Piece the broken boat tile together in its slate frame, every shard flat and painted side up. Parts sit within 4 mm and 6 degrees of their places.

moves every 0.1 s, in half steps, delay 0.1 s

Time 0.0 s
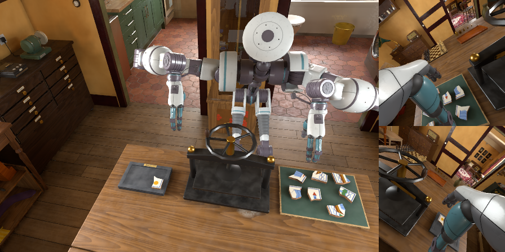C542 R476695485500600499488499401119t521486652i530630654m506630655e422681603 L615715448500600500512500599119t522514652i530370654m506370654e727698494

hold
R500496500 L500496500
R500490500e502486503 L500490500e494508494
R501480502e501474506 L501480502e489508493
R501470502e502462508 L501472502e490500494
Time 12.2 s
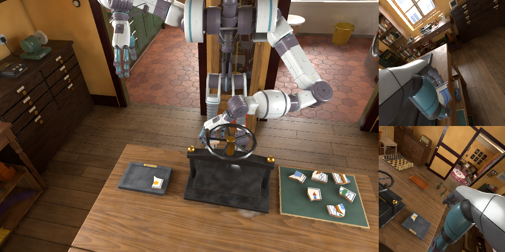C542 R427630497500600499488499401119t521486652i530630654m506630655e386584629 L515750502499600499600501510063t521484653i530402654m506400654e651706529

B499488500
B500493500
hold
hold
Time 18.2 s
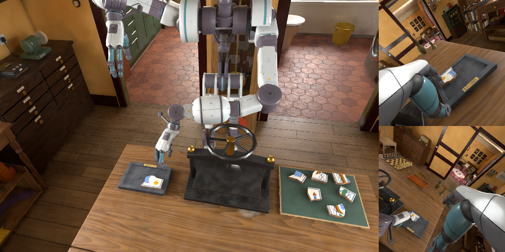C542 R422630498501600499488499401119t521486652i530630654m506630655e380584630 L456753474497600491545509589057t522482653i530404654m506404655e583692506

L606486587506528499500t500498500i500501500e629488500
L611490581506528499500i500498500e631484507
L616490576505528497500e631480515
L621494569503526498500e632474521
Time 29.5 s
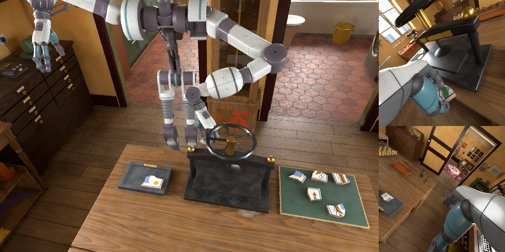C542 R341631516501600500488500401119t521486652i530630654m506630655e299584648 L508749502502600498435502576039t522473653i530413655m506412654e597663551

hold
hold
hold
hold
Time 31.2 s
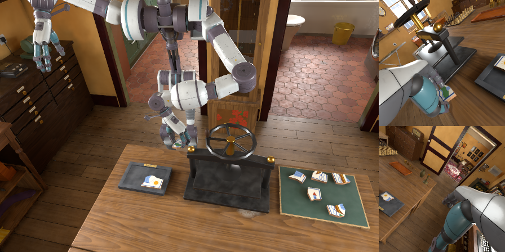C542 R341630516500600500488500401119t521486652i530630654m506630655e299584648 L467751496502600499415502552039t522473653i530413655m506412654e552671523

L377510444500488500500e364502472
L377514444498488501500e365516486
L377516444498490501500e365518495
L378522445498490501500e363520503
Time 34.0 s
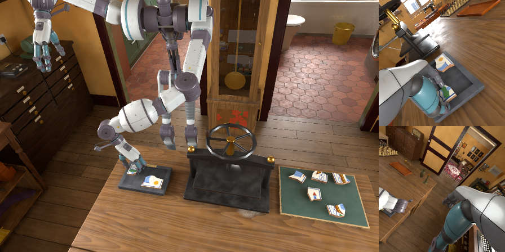C542 R341630516500600499488500401119t521486652i530630654m506630655e299584648 L410766470495600501406495534044t523475653i530410655m506410655e487680522

Lt500503500i500499500
L500496500t500503500
L500488500t500502500
L508482502t500503500i500497500m500496500
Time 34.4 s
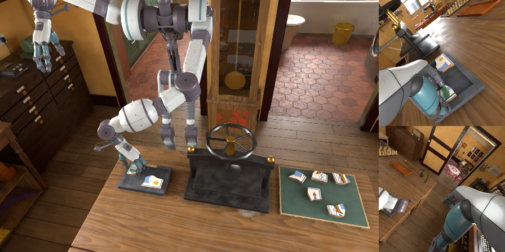C542 R341631516500600500488500401119t521486652i530630654m506630655e299584648 L410766470495600501406495534051t522479653i530407655m506408655e487680522

L520480507t500505500i500493500m500492500
L543472514501502502500t499506500i500492500m500491500
L571458524500504500500e594478478
L598448529502506499500e617470479
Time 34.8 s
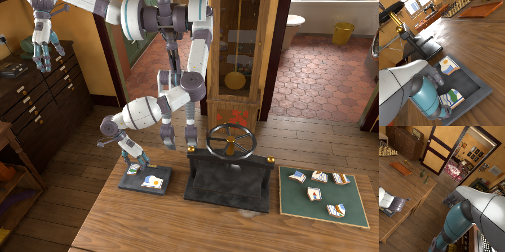C542 R341631516501600499488500401119t521486652i530630654m506630655e299584648 L416760472495600501407495535064t522484653i530400655m505400655e494678520

L611446536502506499500e628470486
L619448538502506499500e630450490
L621452538502506499500e628436493
L621454538503506498500e627444503
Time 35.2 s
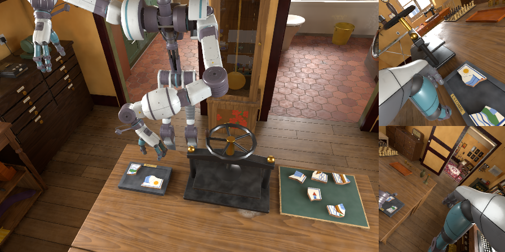C542 R341630516501600499488499401119t521486652i530630654m506630655e299584648 L440749479495600500408495540066t522486653i530399655m505398655e521671516

L624462539503506498500e627462517
L627466536503506498500e629468527
L628468535502508496500e627466536
L630472534502508496500e625466545
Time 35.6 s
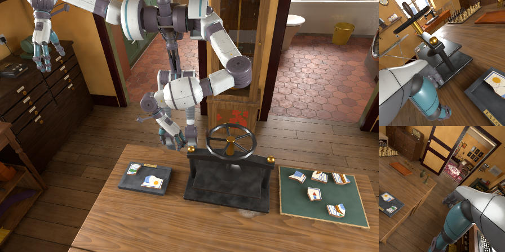C542 R341630516501600499488499401119t521486652i530630654m506630655e299584648 L466741487496600501410496544066t522486653i530399655m505398655e548661519

L631476531502510499500e626466554
L631478526502510499500e627464563
L633484523501510497500e621468573
L634486515501512497500e618468584
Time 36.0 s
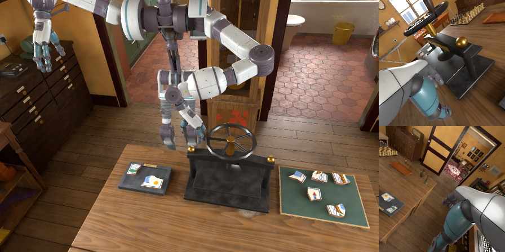C542 R341631516501600499488500401119t521486652i530630654m506630655e299585648 L493737493497600501414497551066t522486653i530399655m505398655e575654531

L633488511502514499500e615468595
L636496507502516499500e607474602
L635498498499516498500
L634502492499516498500
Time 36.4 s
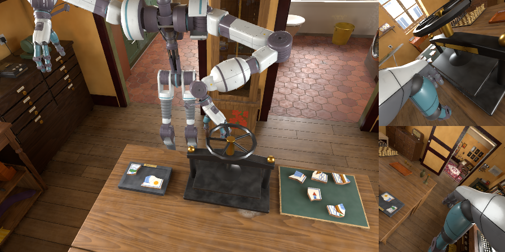C542 R341631516501600499488499401119t521486652i530630654m506630655e299584648 L522735495498600502420497560066t522486653i530399655m505398655e600647550

L634502485499516498500
L632504477497516499500
L631506471497514499500
L630506462497510499500
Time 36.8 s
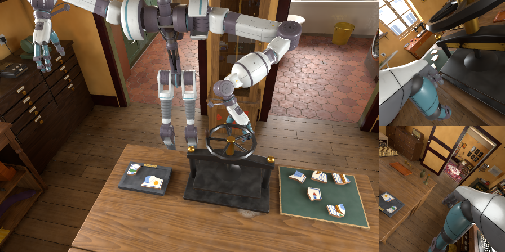C542 R341630516501600499488499401119t521486652i530630654m506630655e299584648 L550735491499600502428498569066t522486653i530399655m505398655e617645573

L629506456497508499500
L625506449e520488546
L622506443e512490528
L618508437497498499500e504498511
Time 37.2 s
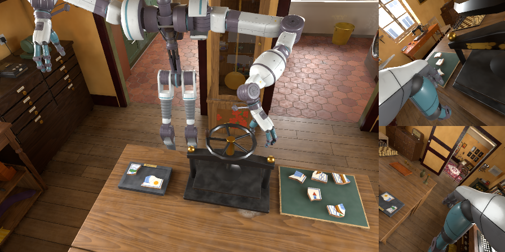C542 R341630516500600499488499401119t521486652i530630654m506630655e299584648 L577737481500600502431499573066t521486653i530399655m505398655e623643588

L615512431497494499500e497500490
L610516423497488499500
L603520415497484499500
L595528408496480498500
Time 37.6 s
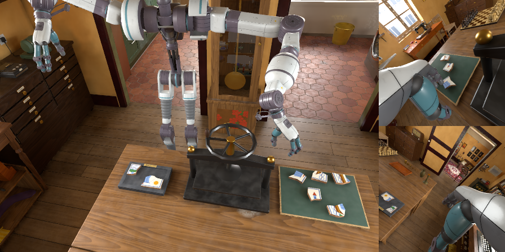C542 R341631516500600499488499401119t521486652i530630654m506630655e299584648 L601740467500600502427499569066t521486653i530399655m505398655e623642586

L586536402496474498500
L576546399496470498500
L564554394498468497500e423536383
L549558398498466497500e408544380
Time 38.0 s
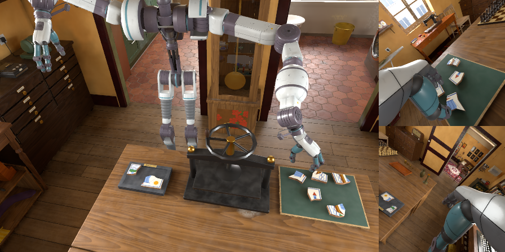C542 R341630516500600499488499401119t521486652i530630654m506630655e299584648 L619748447500600501416499554066t521486653i530399655m505398655e615647570

L534558407497468495500e399552385
L522556423497472495500e394560400
L512548437497478495500e399558417
L505532456495484496500e417546440
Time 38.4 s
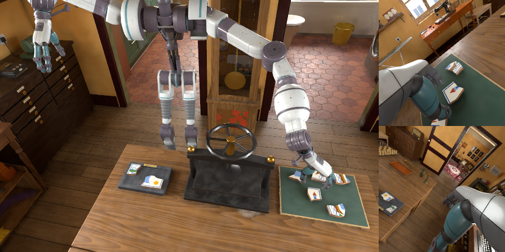C542 R341631516500600500488500401119t521486652i530630654m506630655e299584648 L627760429500600501406500535066t521486653i530399655m505398655e594658546

L497522479498492497500e452528468
hold
hold
L497502499
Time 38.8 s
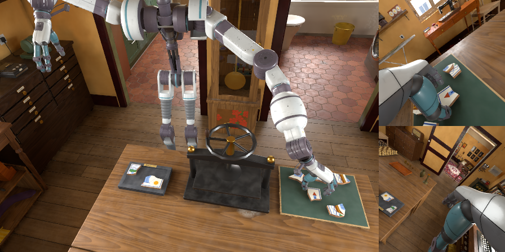C542 R341631516500600500488500401119t521486652i530630654m506630655e299584648 L628763425502600500405502531067t521486653i530399655m505398655e583664538

L499504498t500499500m500501500
L501518497
L501526497498500501500t500497500i500502500m500502500
L499528498t500495500m500501500
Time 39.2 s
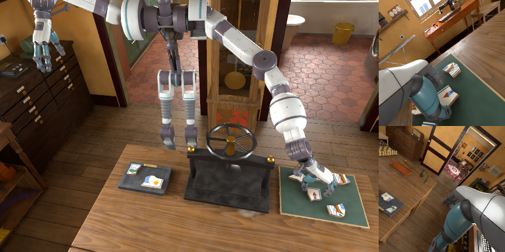C542 R341630516500600499488500401119t521486652i530630654m506630655e299584648 L628765424502600500405502531065t522485653i530399655m505399655e582665538

L502520499t500499500i500500499
L500514500t500497500i500503500m500504500
L500508500t500496500i500505500m500505500
Lm500505500
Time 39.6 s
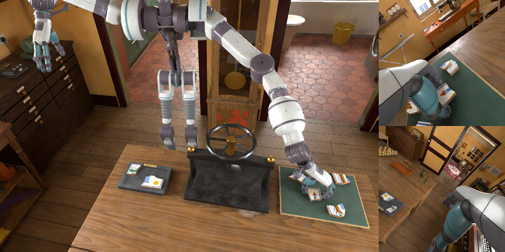C542 R341630516500600499488500401119t521486652i530630654m506630655e299584648 L628769424501600499405502531059t522482653i530402655m506402655e579669537

Lt500496500i500505500m500505500
Lt500501500i500501500m500505500
Lt500498500i500502500m500501500
L500498500t500493499i500504499m500500499
L500488500t501489499i500506499m500501499
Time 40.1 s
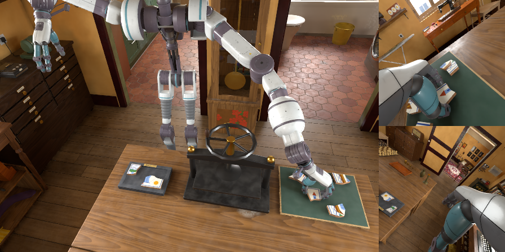C542 R341630516500600499488500401119t521486652i530630654m506630655e299584648 L628769424502600499405502531053t522480653i530405655m506407655e579669537

L498478501500502500500i500506499
L493470508500506500500t501490499i500508499m500504499
L485462518500510500500t501490499
L473442529500518500500
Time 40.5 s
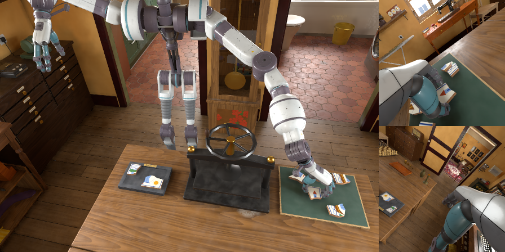C542 R341630516500600500488500401119t521486652i530630654m506630655e299584648 L627766424502600499405502532051t522478653i530406654m506407654e584665539

L463424540501526502500e590428568
L455406549501532502500e593424581
L446396554501536502500e586430589
L442394559501538502500
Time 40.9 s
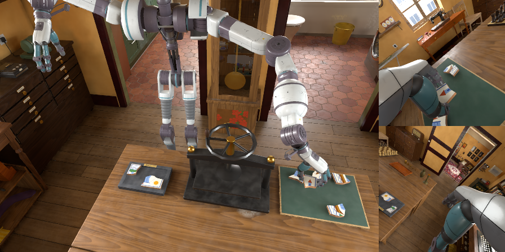C542 R341630516500600499488499401119t521486652i530630654m506630655e299584648 L620750432503600498412503548051t522478653i530406654m505407654e602651553

L438392557502540503500
L434396559504542502500
L432400558504542502500
L429400557502542503500
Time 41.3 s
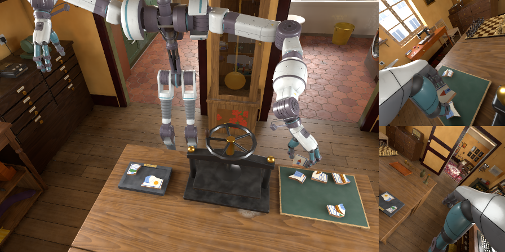C542 R341631516501600500488500401119t521486652i530630654m506630655e299584648 L607728444503600498430503571051t522478653i530406654m505407654e616642572

L426400556502542503500
L422402557501544502500
L416406555503544501500
L411412554503544501500
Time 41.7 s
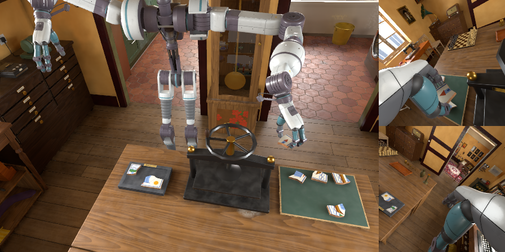C542 R341630516501600500488500401119t521486652i530630654m506630655e299584648 L592708456502600497455503589051t522478653i530406654m505407654e624638588

L407416551504546502500
L401424548502546503500
L393430546502546503500e503484510
L385440541501546502500
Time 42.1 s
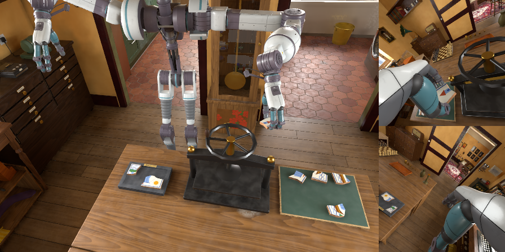C542 R341630516500600500488500401119t521486652i530630654m506630655e299584648 L572690467502600497485503599051t522478653i530406654m505407654e626636595

L379448535501544502500
L372466530503544501500
L369478525503544501500
L365490518503542501500e477484440
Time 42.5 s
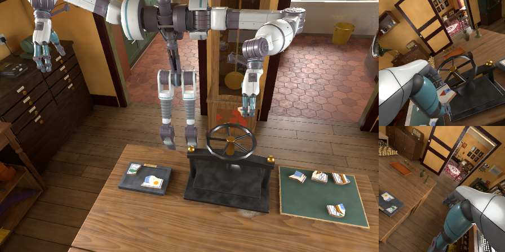C542 R341630516500600500488500401119t521486652i530630654m506630655e299584648 L548680476501600497517503598051t522478653i530406654m505407654e625633592

L364502512501540502500e473484433
L362512505501540502500e465486423
L365526502501540502500e456490415
L368534495501540502500e449492412
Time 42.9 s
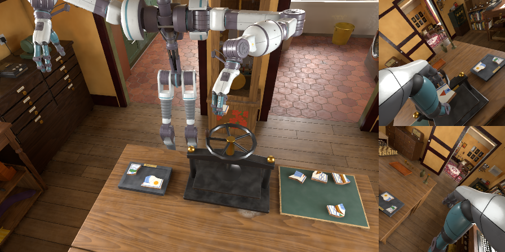C542 R341631516500600500488500401119t521486652i530630654m506630655e299584648 L520680479501600498545502589051t522478653i530406654m505407654e619630578

L373548492501540502500
L376556486501540502500
L382564483501540502500
L384572479501540502500e428522412
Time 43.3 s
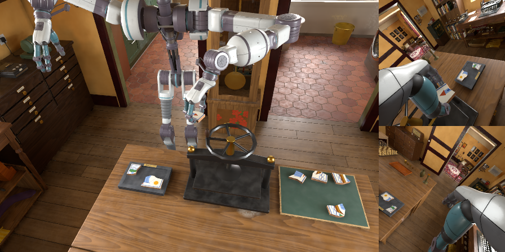C542 R341630516500600500488500401119t521486652i530630654m506630655e299584648 L493689477501600498569501572051t522478653i530406654m505407654e608630559

L388576477499540503500e424524417
L391580475499540503500e417534421
L394582473499540503500e412542424
L398586471498538501500e408550428
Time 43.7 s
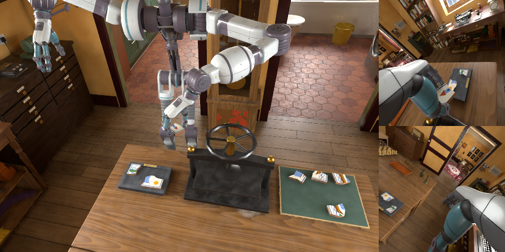C542 R341630516500600500488500401119t521486652i530630654m506630655e299584648 L469705473500600499587501549051t522478653i530406654m505407654e591636541

L400592470498538501500e401560432
L399586468498538501500e396562440
L399588468500536500500e388568447
L400590470500536500500e383574454
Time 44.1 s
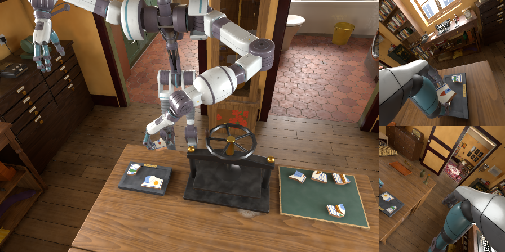C542 R341630516500600499488499401119t521486652i530630654m506630655e299584648 L448723467499600499597501523051t522478653i530406654m505407654e571647527

L401590469498536501500e377574463
L404590470498536501500e370574471
L404588470498536501500e359572480
L408586472498534501500e354566487
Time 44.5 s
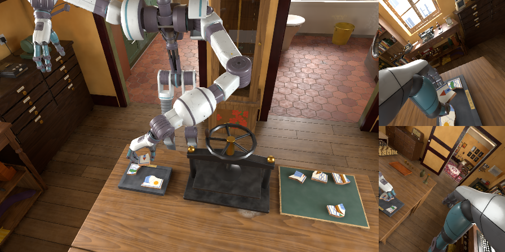C542 R341630516500600500488500401119t521486652i530630654m506630655e299584648 L427742461499600500600501496051t522478653i530406654m505407654e544663518

L415578473497532499500e352554495
L434560478497526499500e374538501
L453542486497518499500
L476522491497508499500
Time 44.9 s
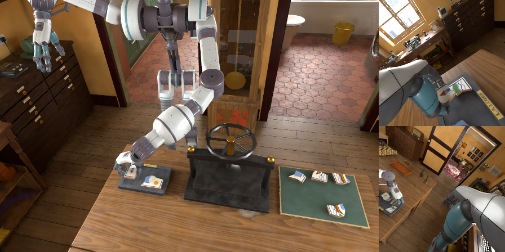C542 R341631516500600500488500401119t521486652i530630654m506630655e299584648 L410758456498600501596502472051t522478653i530406654m505407654e514675517

hold
hold
Lm500502500
hold
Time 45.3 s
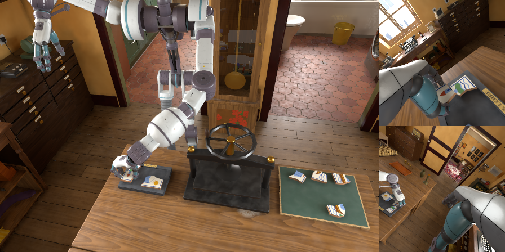C542 R341630516500600499488499401119t521486652i530630654m506630655e299584648 L407761454499600500595501469051t522478653i530406654m505407654e507676518

L501506502501498497500
L504512502502498496500
L505516501503498501500
L504518500501498506500
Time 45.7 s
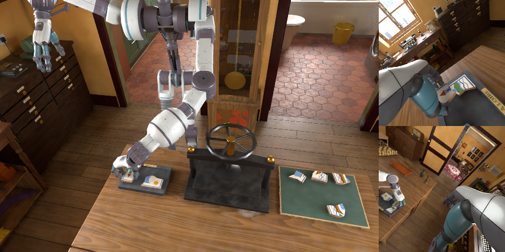C542 R341631516500600500488500401119t521486652i530630654m506630655e299584648 L407762455500600501595500470051t522478653i530406654m505407654e507677518

L504518500501500509500
L504516500502500511500t501491499i500506499
L503510498501500509500t500497500i500502500m500501500
L500504500t500501500i500499500m500499500
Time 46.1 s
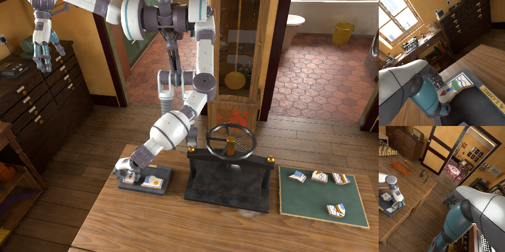C542 R341630516500600499488500401119t521486652i530630654m506630655e299584648 L408766455494600502595506470051t522478653i530406654m505407654e508681519

hold
L498500501t500501500i500499500m500499500
Li500499500m500499500
Lt500503500i500497500m500497500
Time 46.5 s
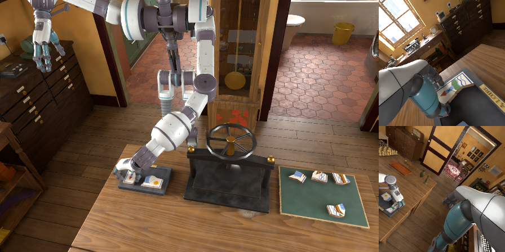C542 R341630516500600499488500401119t521486652i530630654m506630655e299584648 L408766455492600502595508470054t521480653i530405655m505406655e508682520

Lt500504500i500496500m500496500
Lt500503500i500498500m500496500
Li500499500
L500496500
